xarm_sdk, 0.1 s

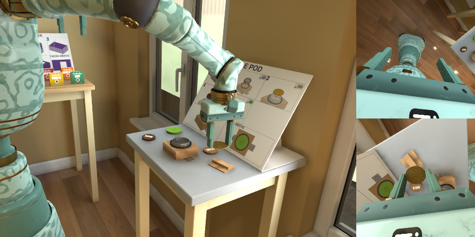R 279 -663 73, 0 0 -100, -77 64 0, 46. L 349 -6 339, 0 0 -100, 0 -100 0, 110. Base. Camera -412 -922 403, 82 47 -34, 51 -86 3
right.set_servo_cartesian([279.0, -663.0, 73.5, -179.9, 0.0, -129.9])
right.set_gripper_position(358)
left.set_servo_cartesian([348.5, -6.5, 339.0, -180.0, 0.1, 0.0])
left.set_gripper_position(850)
base.move(0.0, 0.0, 0.0)

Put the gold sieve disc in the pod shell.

right.set_servo_cartesian([282.6, -610.5, 83.4, -180.3, 0.0, -129.9])
right.set_gripper_position(321)
left.set_servo_cartesian([348.6, -6.1, 338.9, -180.0, 0.0, 0.0])
